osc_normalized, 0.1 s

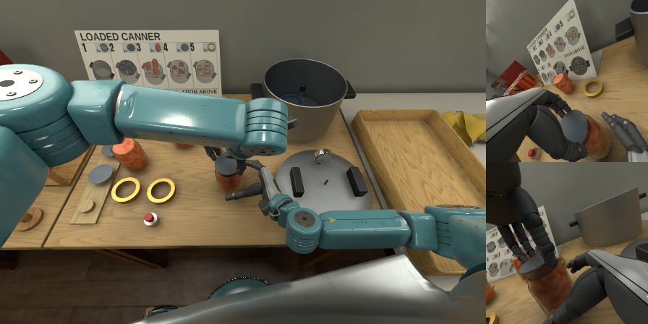R 419 -56 843, 47 76 -44, 85 -52 0, 96, tips 15 -11 123, 24 105 124, 7 106 126. L 430 -35 917, -1 -1 -100, -78 -62 1, 63, tips 15 -7 124, 24 -85 126, 6 -84 126. Base. Camera 150 -15 1321, 56 -12 -82, -21 -98 0

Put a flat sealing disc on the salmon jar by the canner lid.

[0.016, 0.032, -0.016, 0.000, 0.000, 0.000, -1.00, 0.000, 0.000, 0.000, 0.000, 0.000, 0.000, 0.000, 0.000, 0.000, 0.000, -0.001, -0.020, 0.000, 0.000, 0.000, 0.00, 0.000, 0.000, 0.000, 0.000, 0.000, 0.000, 0.000, 0.000, 0.000, 0.000, 0.000, 0.000]
